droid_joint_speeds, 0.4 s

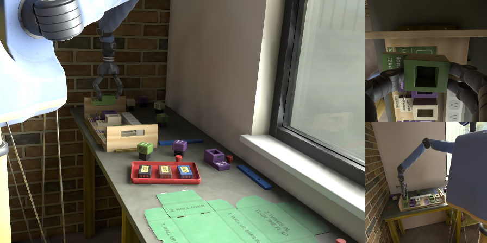R joints 109 -5 -130 86 -48 21 -138, 771 179 1003, 0 1 -100, 77 -64 -1, 66, tips 0 -44 176, 15 44 178, -15 44 178. Torso joints 838. Base. Camera -875 -1302 1518, 82 50 -28, 53 -84 6

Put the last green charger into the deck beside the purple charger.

[-0.17, -0.02, 0.04, -0.11, -0.08, -0.11, -0.23, 0.67, 0.000, 0.000, 0.000, 0.000, 0.000, 0.000, 0.000, 0.000, 0.000, 0.000, 0.000, 0.000, 0.000]
